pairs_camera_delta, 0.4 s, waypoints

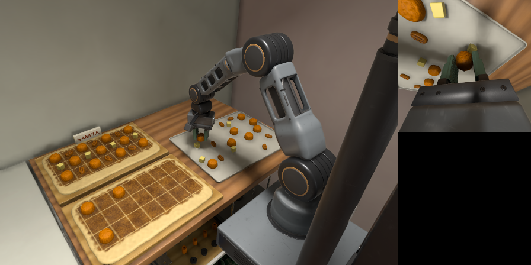R 8 12 1063, -1 83 56, -96 -16 23, 32. Base. Camera 670, 1 -83 -56

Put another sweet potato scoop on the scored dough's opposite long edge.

position x=-67 y=+70 z=-115 rotation rx=+0.1 ry=+0.6 rz=+0.4 grip=-1 | base forward=+0 left=+0 turn_left=+0.0
